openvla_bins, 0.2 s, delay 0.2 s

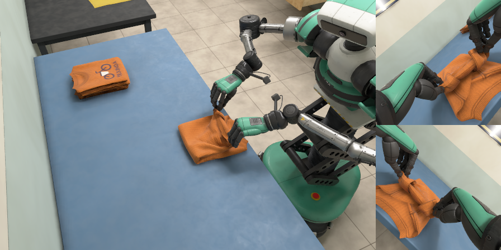R 124 -68 1258, -33 81 49, -71 13 -69, 0, tips 17 41 125, 21 53 126, 4 49 124, -13 47 122, -28 49 109. L 164 49 1149, -42 63 66, 91 26 32, 0, tips 16 -37 125, 22 -54 127, 2 -50 125, -13 -47 122, -28 -49 109. Base. Camera 1753, 0 -68 -73

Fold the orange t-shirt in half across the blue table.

133 133 135 127 130 127 0 128 128 128 128 128 128 128 128 128 128 128 128 128 128 128 130 133 134 130 129 125 0 128 128 128 128 128 128 128 128 128 128 128 128 128 128 128 128 128 128
